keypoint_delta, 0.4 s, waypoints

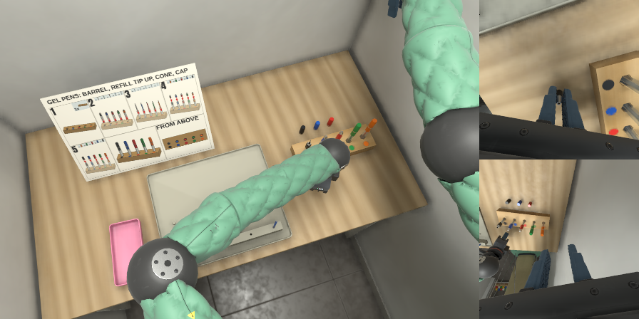R 383 655 656, 19 95 -24, 78 0 63, 30. L 229 1021 333, 0 100 0, 21 0 98, 11. Base. Camera 1068, 0 93 37, 100 0 0

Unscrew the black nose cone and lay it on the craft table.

R500500499 L500532498499500491503500511 B500500500
